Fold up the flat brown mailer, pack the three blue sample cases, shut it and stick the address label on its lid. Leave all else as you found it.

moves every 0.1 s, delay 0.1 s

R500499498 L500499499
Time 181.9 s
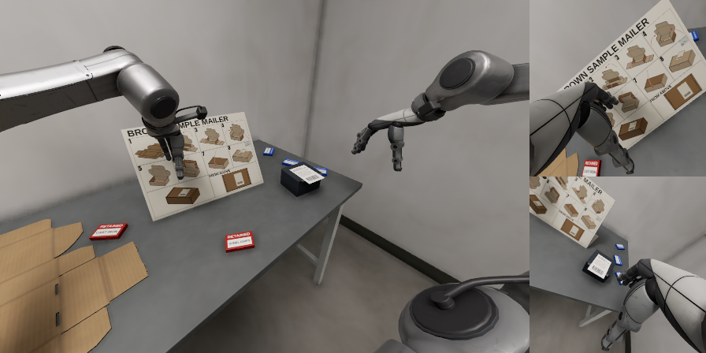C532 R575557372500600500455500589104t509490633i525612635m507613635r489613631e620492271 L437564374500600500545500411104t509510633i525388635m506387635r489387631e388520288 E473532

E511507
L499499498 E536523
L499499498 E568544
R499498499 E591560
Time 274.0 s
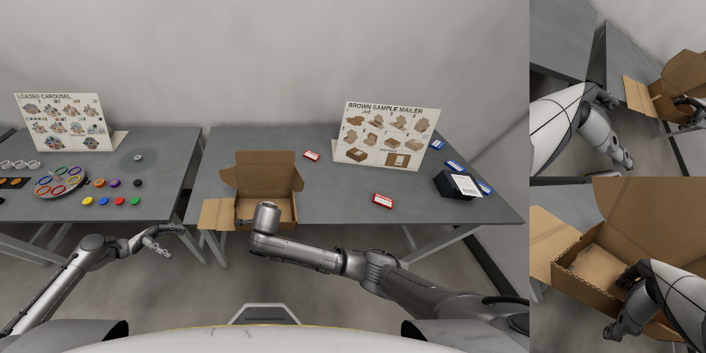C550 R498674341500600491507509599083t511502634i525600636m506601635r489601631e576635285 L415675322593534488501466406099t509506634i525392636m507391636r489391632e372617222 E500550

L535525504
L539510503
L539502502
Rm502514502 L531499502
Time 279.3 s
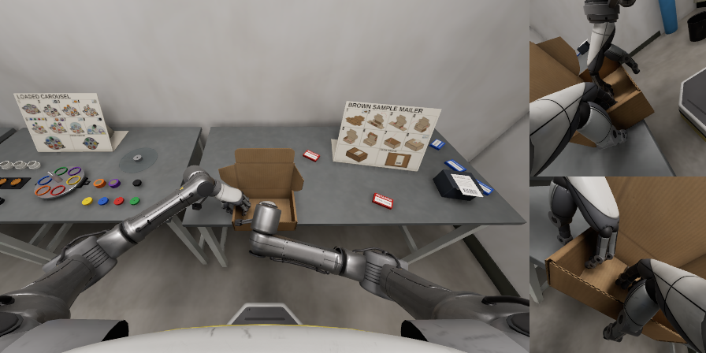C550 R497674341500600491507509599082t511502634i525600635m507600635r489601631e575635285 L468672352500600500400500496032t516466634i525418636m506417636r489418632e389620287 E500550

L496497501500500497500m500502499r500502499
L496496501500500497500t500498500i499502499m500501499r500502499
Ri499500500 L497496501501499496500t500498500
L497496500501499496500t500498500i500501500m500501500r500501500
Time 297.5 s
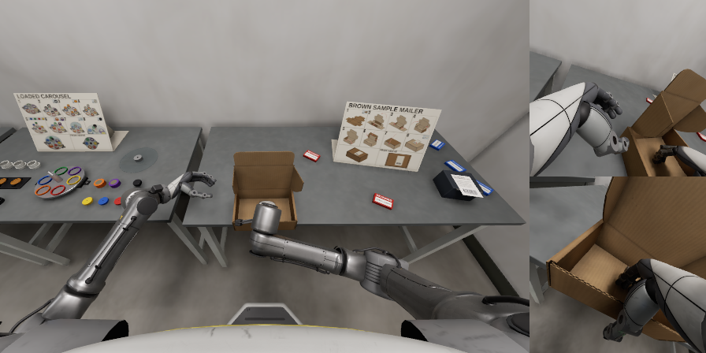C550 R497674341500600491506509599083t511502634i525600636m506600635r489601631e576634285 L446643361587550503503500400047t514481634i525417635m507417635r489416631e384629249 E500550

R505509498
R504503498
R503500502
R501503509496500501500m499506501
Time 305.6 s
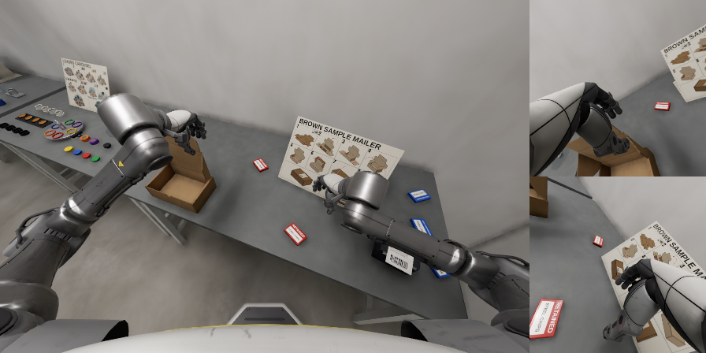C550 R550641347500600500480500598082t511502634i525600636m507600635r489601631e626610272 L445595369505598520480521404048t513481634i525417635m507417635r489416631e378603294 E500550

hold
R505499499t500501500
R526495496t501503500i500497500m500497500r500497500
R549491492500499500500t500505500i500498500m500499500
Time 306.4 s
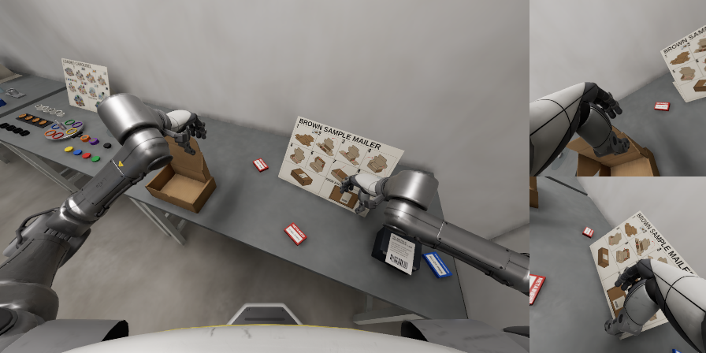C550 R576637343500600500478500598071t512509634i525595636m506597635r489598631e642594257 L445595369505598521480521404048t513481634i525417635m507417635r489416631e378603294 E500550

R564489492
R564490493t500499500e518434472
R564494497500500499500e512439481
R563498503500499499500e506450493
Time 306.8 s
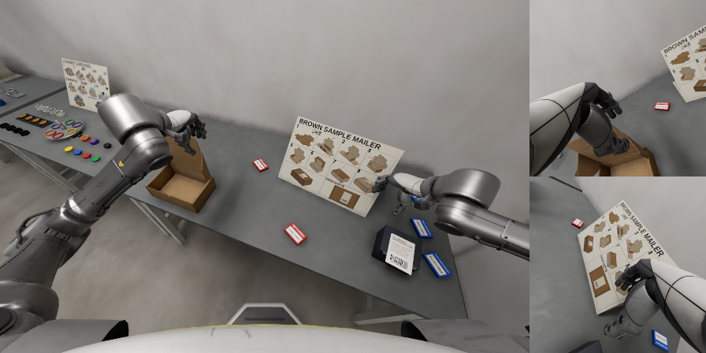C550 R603633341499600500477500597075t511506634i525597636m506597635r489598631e652568242 L445595369505598521480521404048t513481634i525417635m507417635r489416631e378603294 E500550

R561506513
R559511521
R556517527
R553520530500499499500
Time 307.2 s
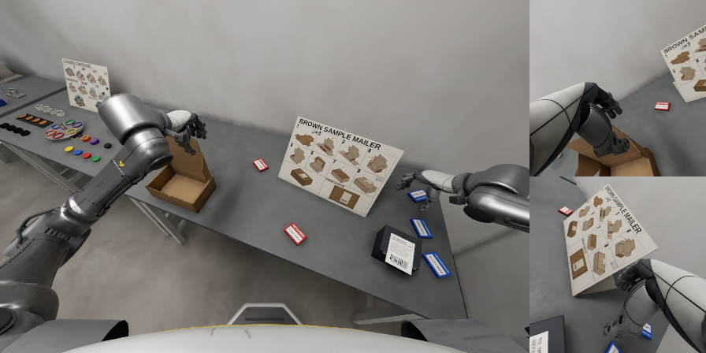C550 R628637347499600500476500597075t511506634i525597636m506597635r489598631e654553242 L445595369505598521480521404048t513481634i525417635m507417635r489416631e378603294 E500550

R551522532
R551521533
R550522532
R550522532500499499500
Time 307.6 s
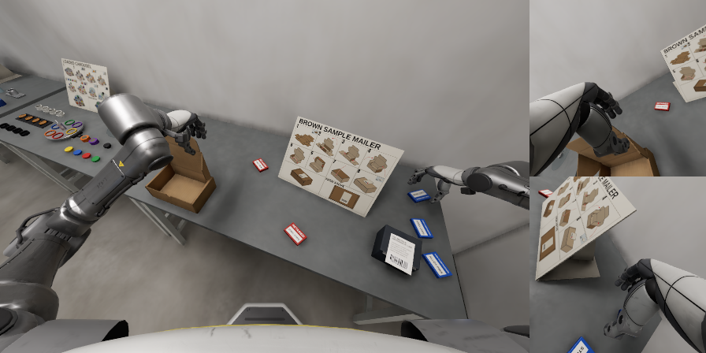C550 R650646361499600500475500597075t511506634i525597636m506597635r489598631e652561253 L445595369505598521480521404048t513481634i525417635m507417635r489416631e378603294 E500550

R549522532
R545520530
R527514519500499499500
R508506507
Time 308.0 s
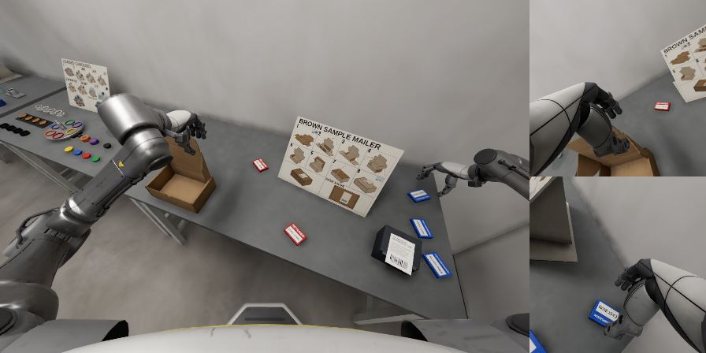C550 R670655373499600500474500597075t511506634i525597636m506597635r489598631e644577271 L445595369504598521480521404048t513481634i525417635m507417635r489416631e377603294 E500550

R499500499
hold
R498500499t500502500i500499500m500499500r500499500
R502515501t501505500i500496500m500495500r500495500
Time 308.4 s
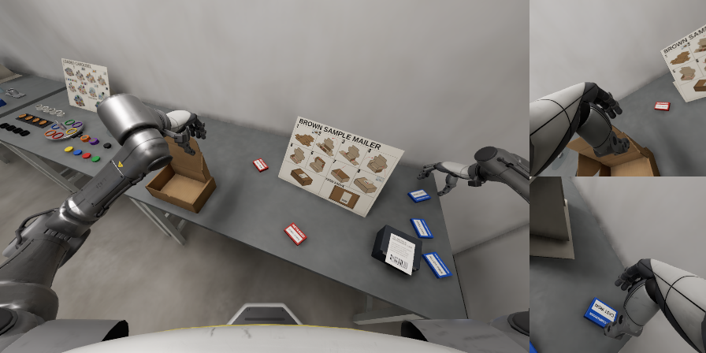C550 R671655374500600500474500596075t511506634i525597636m506597635r489598631e642579276 L445595369505598521480521404048t513481634i525417635m507417635r489416631e378603294 E500550

R506530502t501505500i500495500
R505536501t500501500i500501500m500499500r500496500
R503532500t500507500i500497500m500498500r500498500
R501526499t500501500i500499500m500499500r500499500
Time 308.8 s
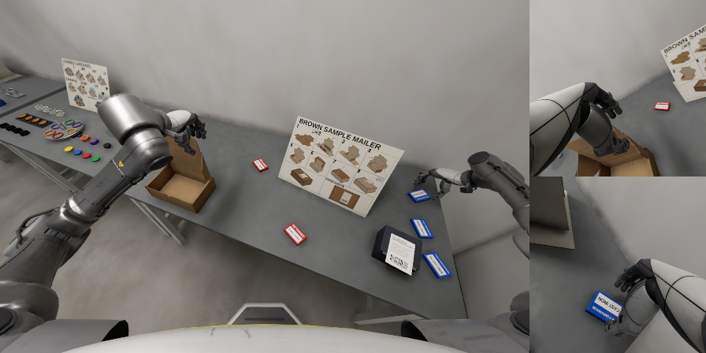C550 R673667375499600500474500596068t512510634i525594636m506593635r489592631e636585283 L445595369504598520480521404048t513481634i525417635m507417635r489416631e377603294 E500550

R500522498t500503500
R497514498t500498500i500499500m500499500
hold
hold
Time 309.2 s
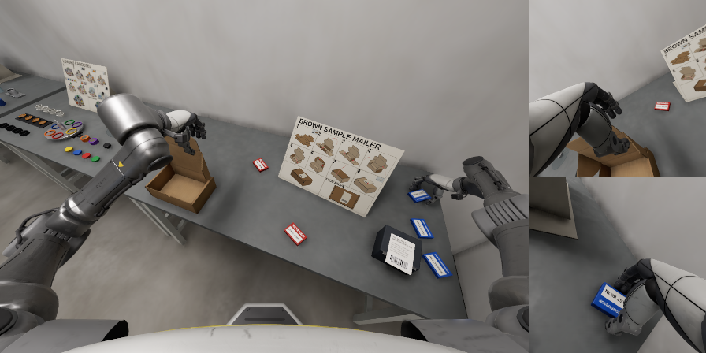C550 R674676375500600500474500596063t512512634i525591636m506591635r489592631e627588296 L445595369505598520480521404048t513481634i525417635m507417635r489416631e378603293 E500550

hold
hold
hold
Rt500503500i500497500m500497500r500497500
Rt501505500i500495500m500495500r500495500
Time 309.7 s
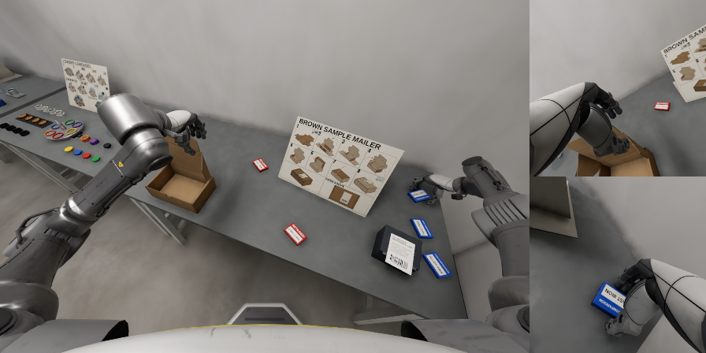C550 R674676375500600500474500596063t512511634i525591636m506591635r489592631e627588296 L445595369505598521480521404048t513481634i525417635m507417635r489416631e378603294 E500550

Ri500495500m500495500r500495500
Rt501504500i500495500m500495500r500495500
Rt501504500i500495500m500495500r500495500
Ri500495500m500495500r500495500
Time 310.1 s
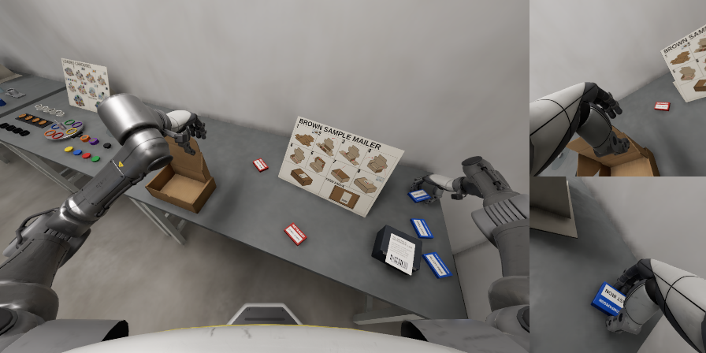C550 R674676375500600500474500596051t513517634i525584636m506584635r489585631e627588296 L445595369505598521480521404048t513481634i525417635m507417635r489416631e378603294 E500550

Rt500499500i500498500m500499500r500495500
Rt500507499i500497499m500499499r500495500
Rt501517498i499493499m500497499r500498500
Rt502524496i499490498m500494499r500497499
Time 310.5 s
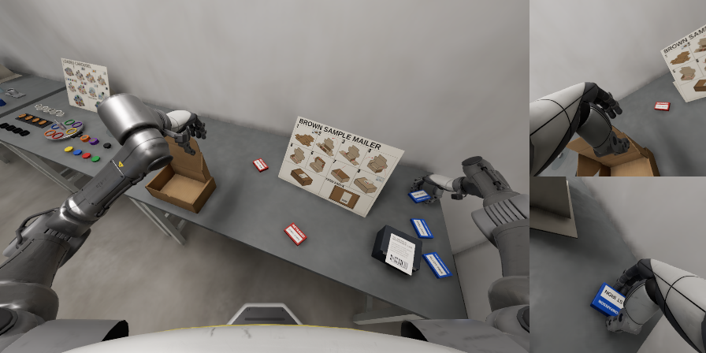C550 R674676375500600500474500596049t513517634i525582635m506582635r489581632e627588296 L445595369505598520480521404048t513481634i525417635m507417635r489416631e378603294 E500550

R499493498t502522496e503503494
R498483498t502522496i499487498m500493499
R496474497t501522496
R495470495t501522496m500493498
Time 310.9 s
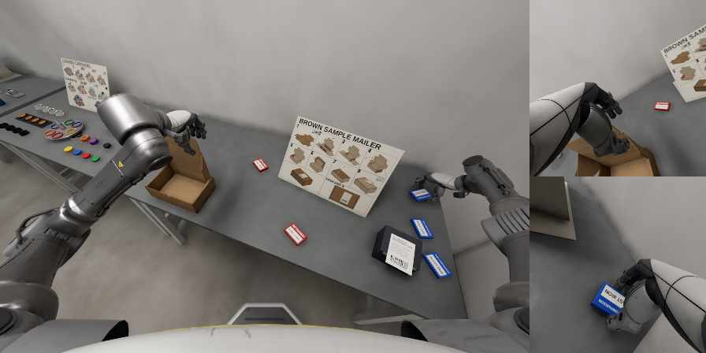C550 R674672375500600500474501596047t513519634i524582635m506582635r489582631e630589291 L445595369505598520480521404048t513481634i525417635m507417635r489416631e378603293 E500550

R495470496t501522495
R490471494t501523495
R476472486t501523496
R464473477t501523496e526478450
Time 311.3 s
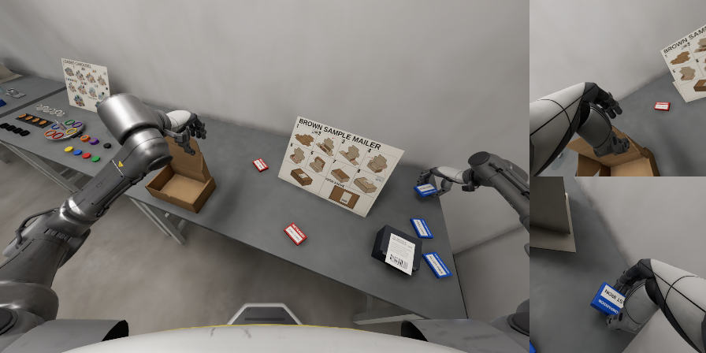C550 R671661373501600500474500597047t513519634i524581635m506582635r489581631e639586278 L445595369505598520480521404048t513481634i525417635m507417635r489416631e377603294 E500550

R454473469t501523496e525470450
R449473466t501523496
R445474466500501501500t501523495
R445474466t501523495
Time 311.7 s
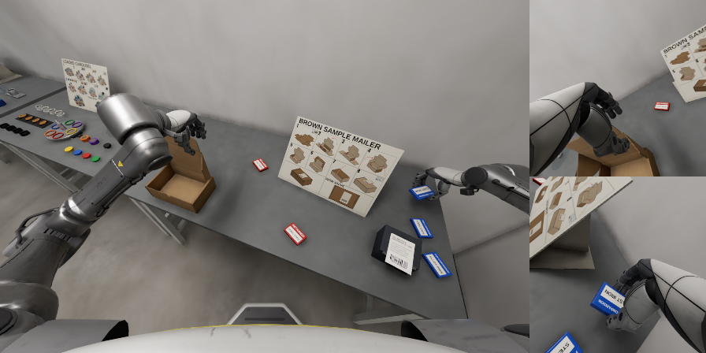C550 R652650361501600500474500597047t513518634i524581635m506582635r489581631e649574257 L445595369505598521480521404048t513481634i525417635m507417635r489416631e377603294 E500550

R445474467t501523495
R445474467t501523495
R443477469500501501500t501523496e502491476
R441480472t501522496e500504480
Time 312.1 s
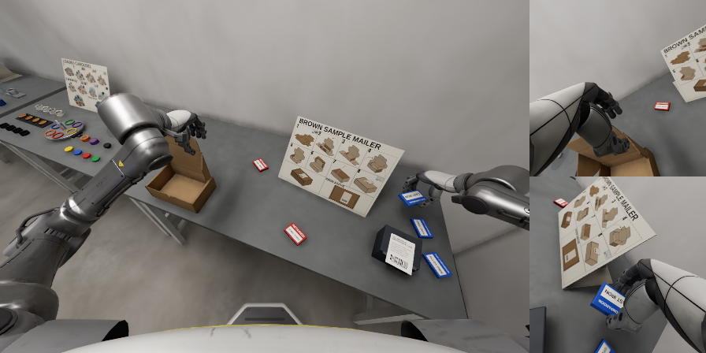C550 R630640348501600500475500597047t513519634i524581635m507582635r489581631e653561243 L445595369505598520480521404048t513481634i525417635m507417635r489416631e378603294 E500550

R438486480500501501500t501522495
R436491489500501501500t501523495
R434498498t501523495i500488498
R433503503t501523495
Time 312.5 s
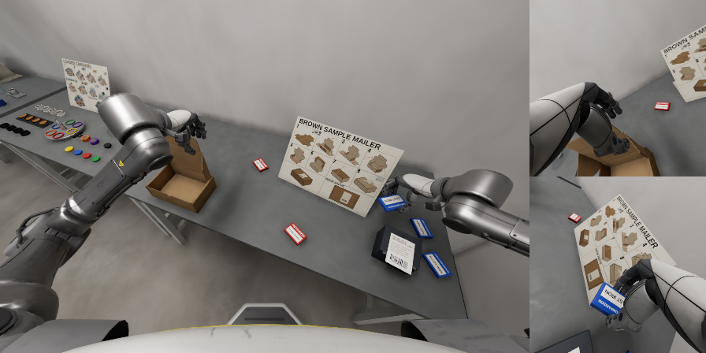C550 R605635341500600500477500597047t513518634i525581635m507582635r489581631e652568239 L445595369505598521480521404048t513481634i525417635m507417635r489416631e378603295 E500550

R433506507500501501500t501523495
R432506507t501522496
R432506507t501522496
R433506507t501523495
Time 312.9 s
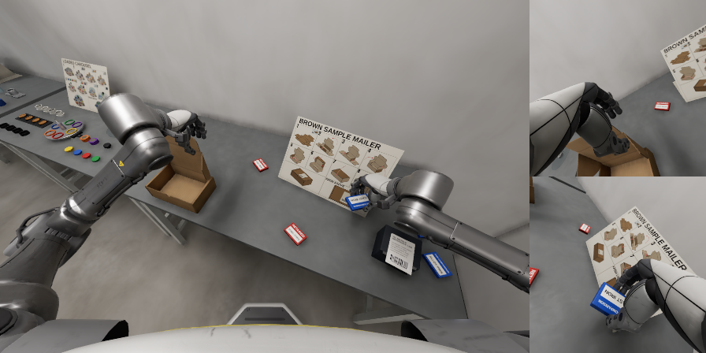C550 R577638344500600500478500598047t513518634i525581635m507582635r489582631e644591251 L445595369504598520480521404048t513481634i525417635m507417635r489416631e378603294 E500550

R433507507t501523495
R436506507500501500500t501523495
R457503504t501523495r500497500
R482501501t501523495
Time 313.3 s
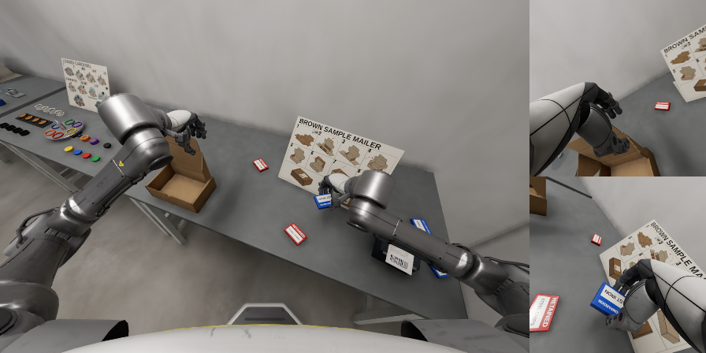C550 R551641347500600500479500598047t513518634i525581635m507582635r489582631e627610268 L445595369504598520480521404048t513481634i525417635m507417635r489416631e378603294 E500550

Rt501523495
Rt501523496
Rt501523496r500496499
Rt501523495
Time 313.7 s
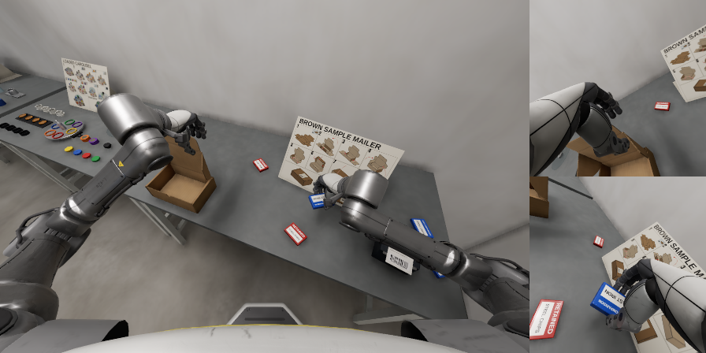C550 R549641347500600500479500598047t513518634i525581635m507582635r489582632e624613271 L445595369505598521480521404048t513481634i525417635m507417635r489416631e378603294 E500550

Rt501523495 B500502500
Rt501523495 B499507500
Rt501523495 B498515500
Rt501523495 B498524500
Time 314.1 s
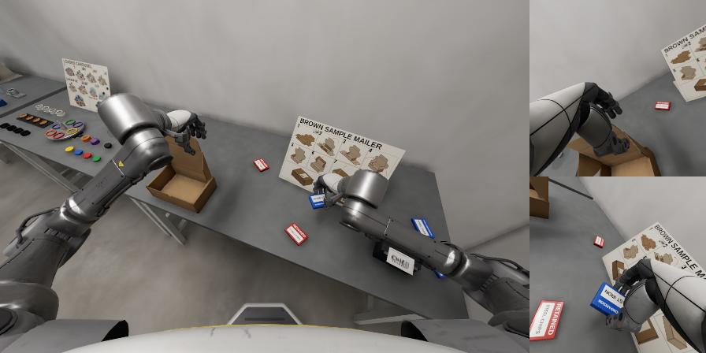C550 R549642347500600500479500598047t513518634i525581635m507582635r489582631e624613271 L445595369504598520480521404048t513481634i525417635m507417635r489416631e378603294 E500550

Rt501523495 B497533501
Rt501523495 B496541501
Rt501523495 B495548501
Rt501523495 B495554501
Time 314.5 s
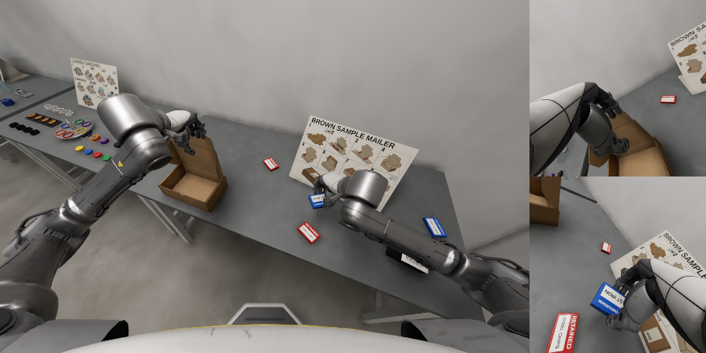C550 R549641347500600500479500598047t513518634i525581635m507582635r489582631e626613271 L444595369504598520480521404048t513481634i525417635m507417635r489416631e380603294 E500550

Rt501523495 B494560501
Rt501523495 B493565501
Rt501523495 B493569501
Rt501523495 B493571502
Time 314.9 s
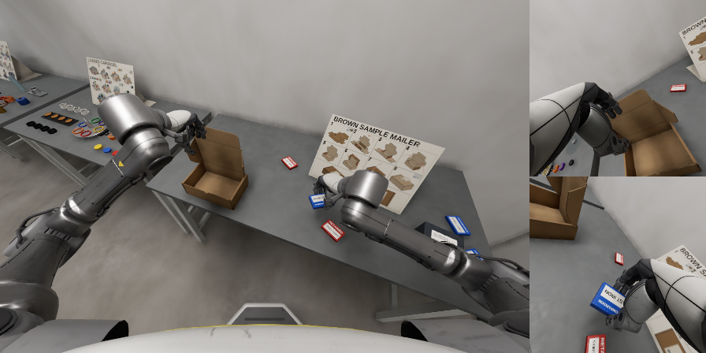C550 R549641347500600500479500598047t513518634i525581635m507582635r489582631e627613271 L445595369504598520480521404048t513481634i525417635m507417635r489416631e381603294 E500550

Rt501523495 B493573502
Rt501523495r500497500 B492574502
Rt501523495 B492574501
Rt501523495 B493573501
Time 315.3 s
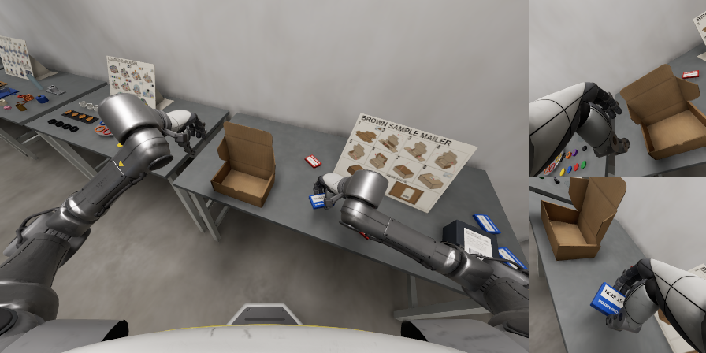C550 R549641347500600500479500598047t513519634i525581635m507582635r489582632e628613271 L445595369505598520480521404048t513481634i525417635m507417635r489416631e382603294 E500550

Rt501523495r500496499 B493571501
Rt501523495 B493567502
Rt501523495 B494562501
Rt501523495i498488498 B495556501
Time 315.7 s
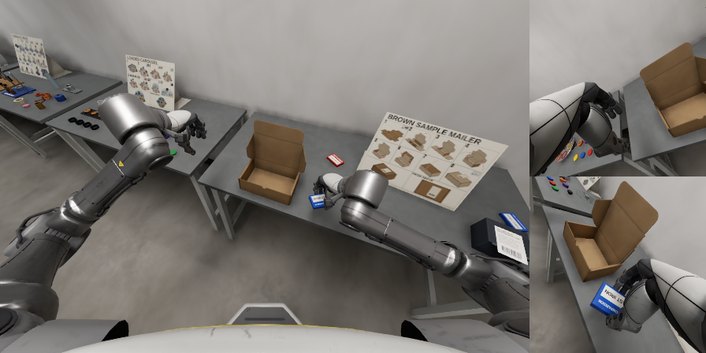C550 R550641347500600500479500598047t513519634i525581635m507582635r489582631e625613271 L445595369505598520480521404048t513481634i525417635m507417635r489416631e379603294 E500550

Rt501523495 B495550501
Rt501523495i499488498 B495543501
Rt501523495 B496535501
Rt501523495 B497527501
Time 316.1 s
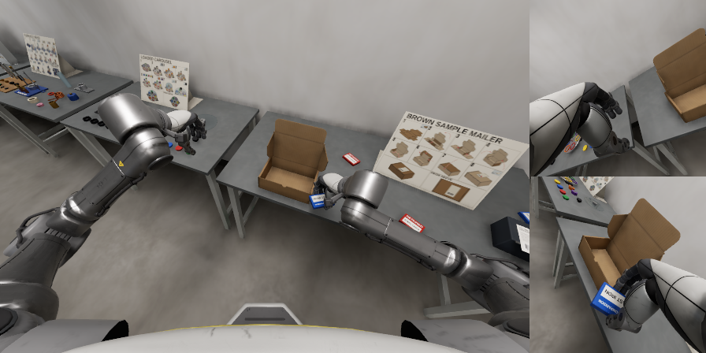C550 R550641347500600500479500598047t513519634i525581635m507582635r489582631e627613271 L445595369505598520480521404048t513481634i525417635m507417635r489416631e381603294 E500550

Rt501523495 B498518500
Rt501523495 B499510500
Rt501523495
Rt501523495
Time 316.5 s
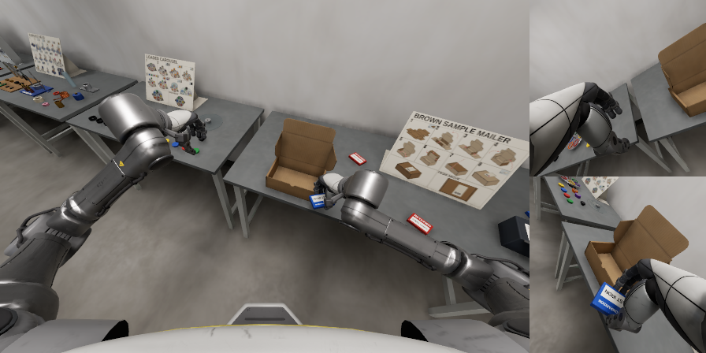C550 R550641347500600500479500598047t513519634i525581635m507582635r489582631e625613271 L445595369505598521480521404048t513481634i525417635m507417635r489416631e379603294 E500550

Rt501523495
Rt501523495
Rt501523495
Rt501523495r500497500
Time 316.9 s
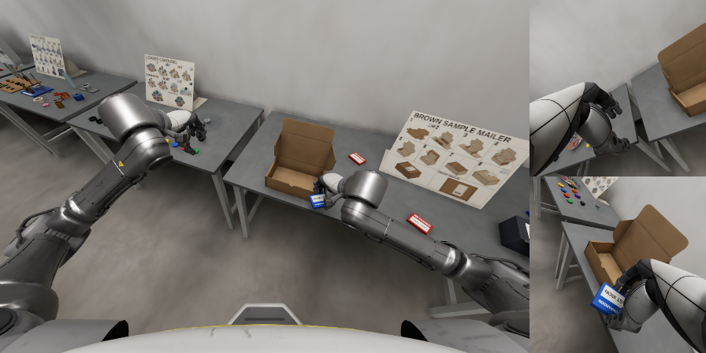C550 R549641347500600500479500598047t513519634i525581635m507582635r489582631e624613271 L445595369505598520480521404048t513481634i525417635m507417635r489416631e378603294 E500550

Rt501523495
Rt501523495
Rt501523495r500496499
Rt501523495
R496499503500502500500t501523495
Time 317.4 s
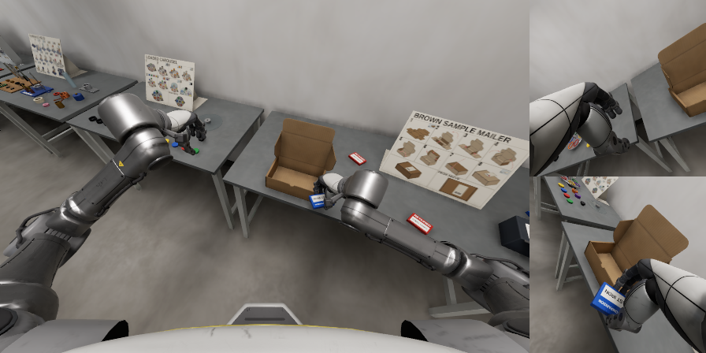C550 R549641347500600500479500598047t513519634i525581635m507582635r489582632e624613271 L445595369505598520480521404048t513481634i525417635m507417635r489416631e378603294 E500550

R481502521500510500500t501523495
R466505540500518500500t501523495
R456506550500523500500t501523495
R454506551501524499500t501523495
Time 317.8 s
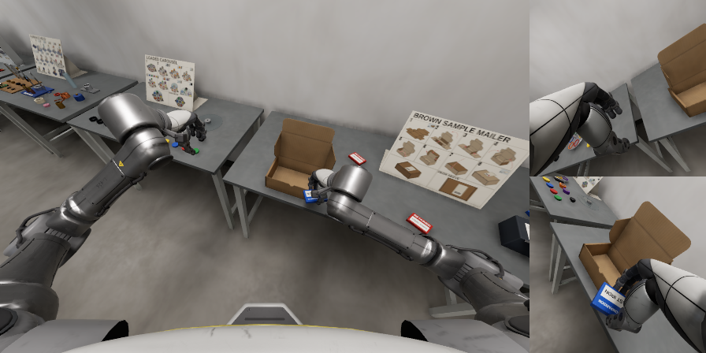C550 R542643356499600500492500600047t513519634i525581635m507582635r489582631e613618280 L445595369504598521480521404048t513481634i525417635m507417635r489416631e378603295 E500550

R455505550501524499500t501523495e430506548
R458505550501523500500t501523495r500497500e433498544
R467508553501520500500t501523495e441491539
R479516553501515500500t501523495e452488531
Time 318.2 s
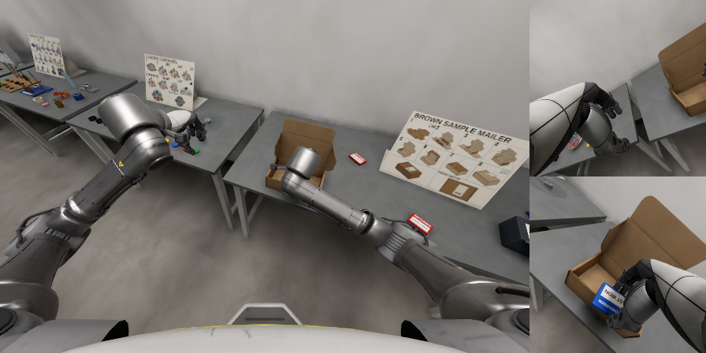C550 R523646379500600499528501596047t513519634i525581635m507582635r489582632e580621303 L445595369505598521480521404048t513481634i525417635m507417635r489416631e378603294 E500550

R496529547502509500500t501523495r500496499e472490519
R508542537t501523495e487496508
R512547522t501523495e494502500
R508544510t501523495e494505496
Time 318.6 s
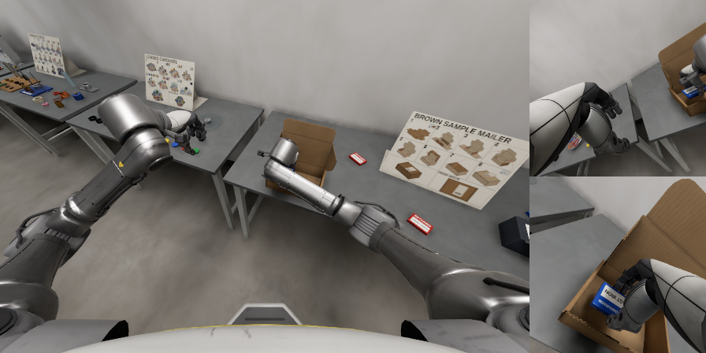C550 R521657395500600499539501592047t513519634i525581635m507582635r489582631e572618308 L445595369505598520480521404048t513481634i525417635m507417635r489416631e379603293 E500550

R503537502t501523495
R501528499501500500500t501523495
R501516499t501523495
Rt501523495
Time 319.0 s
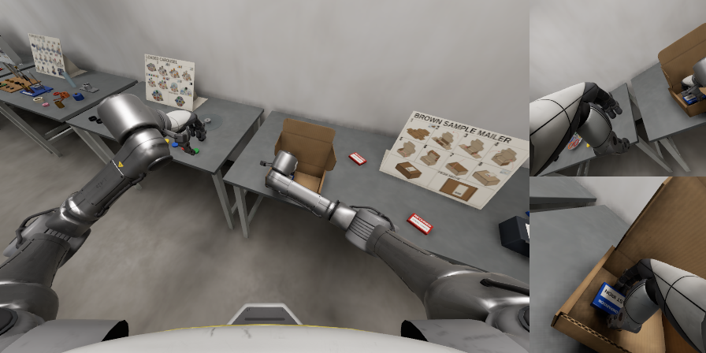C550 R522673398500600500539500592047t513519634i525581635m507582635r489582631e570621306 L445595369505598521480521404048t513481634i525417635m507417635r489416631e378603294 E500550

Rt501523495
Rt501523495
Rt501523495
Rt501522495i499489498r500497500
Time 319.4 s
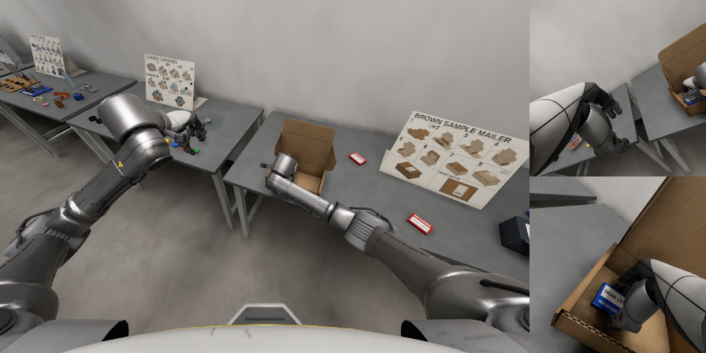C550 R523674399500600500539500592047t513519634i525581635m507582635r489582631e569621305 L445595369505598520480521404048t513481634i525417635m507417635r489416631e378603294 E500550

Rt500510498i499495499m500497499r500499500
Rt500499500i500500501m500500501r500500499
Ri500501500m500501500r500501500
hold
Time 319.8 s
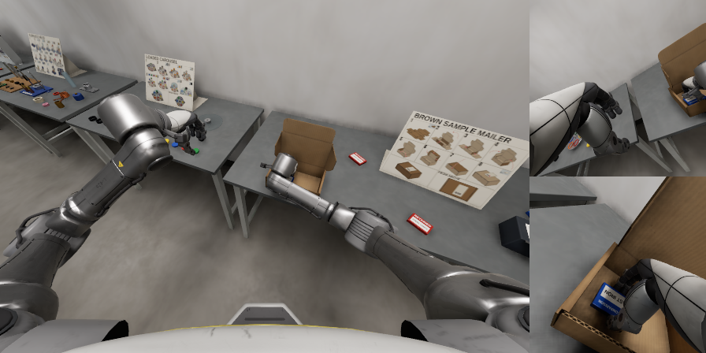C550 R523674399500600500539500592050t513517634i525582636m507583636r489582631e569621305 L445595369505598520480521404048t513481634i525417635m507417635r489416631e378603294 E500550

Rt500501500i500501499m500501499r500501500
Rt500499500i500502500m500502500r500502500
Rt499495500i500505500m500505500r500506500
Ri500506500m500506500r500506500
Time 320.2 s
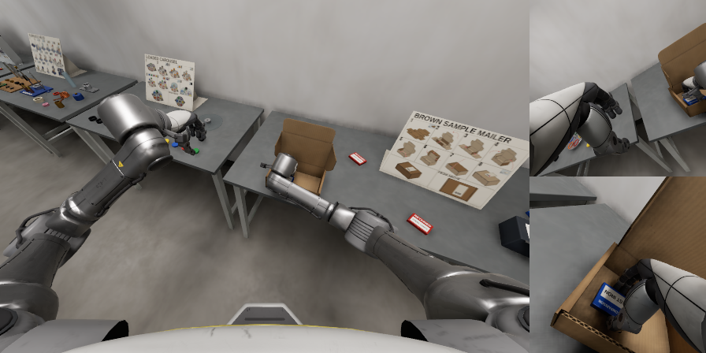C550 R523674399500600500539500592053t513516634i525584635m507585635r489584631e569621305 L445595369505598520480521404048t513481634i525417635m507417635r489416631e378603294 E500550

Ri500504500m500504500
Rt500499500
hold
Rt500501500
R500482497
R499456495
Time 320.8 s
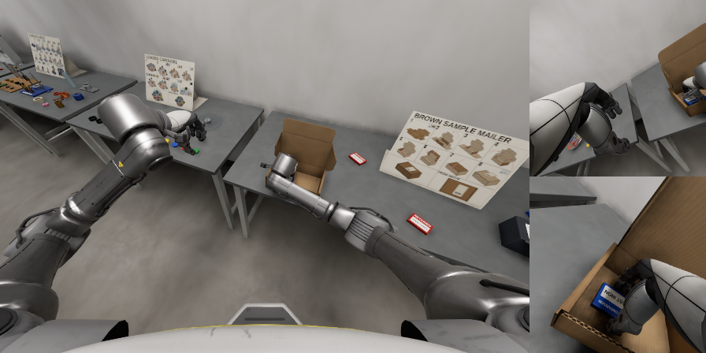C550 R523674399500600500539500592062t512512634i525589635m507589635r489590631e569621305 L445595369505598520480521404048t513481634i525417635m507417635r489416631e378603294 E500550

R496439487e510491508
R491439475e508494506
R495452461500496500500e514501495
R506468449499490500500e527509482
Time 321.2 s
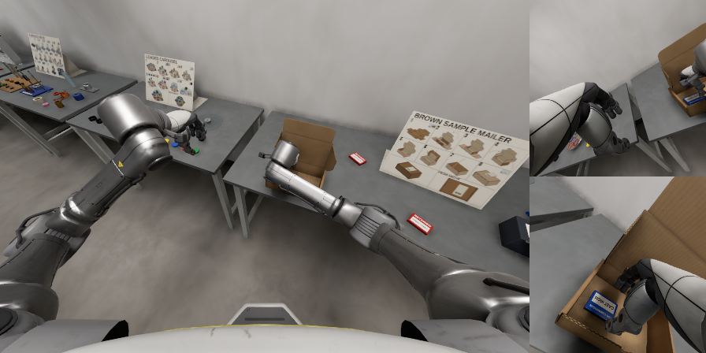C550 R521654394500600501539499592061t512512634i525589635m507589635r489590631e573619307 L445595369505598520480521404048t513481634i525417635m507417635r489416631e378603294 E500550

R522482443499484500500e544510471
R535489443499480499500e558506464
R543492444499477500500e567499458
R545493445498476500500e569492454
